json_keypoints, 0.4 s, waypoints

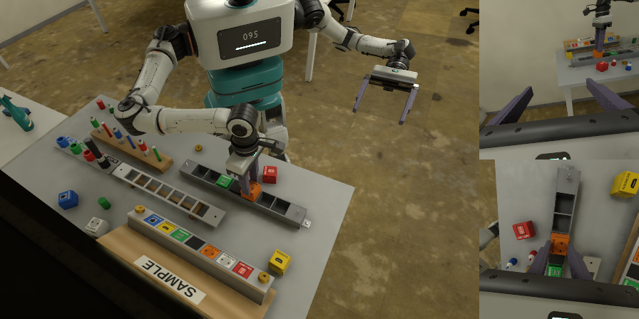R 494 -135 86, 0 0 -100, 67 -74 0, 39. L 423 319 148, 64 -70 -32, -74 -67 -1, 128. Base. Camera 949 -246 771, -63 12 -77, 30 95 -9
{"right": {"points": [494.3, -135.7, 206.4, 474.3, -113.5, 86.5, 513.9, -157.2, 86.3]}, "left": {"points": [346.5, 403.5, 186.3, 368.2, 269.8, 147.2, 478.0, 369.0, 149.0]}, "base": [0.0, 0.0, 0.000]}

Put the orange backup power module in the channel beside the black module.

{"right": {"points": [494.2, -135.2, 196.4, 477.2, -116.4, 76.5, 510.7, -153.3, 76.3]}, "left": {"points": [346.5, 403.5, 186.2, 368.2, 269.8, 147.1, 478.0, 369.0, 148.9]}}
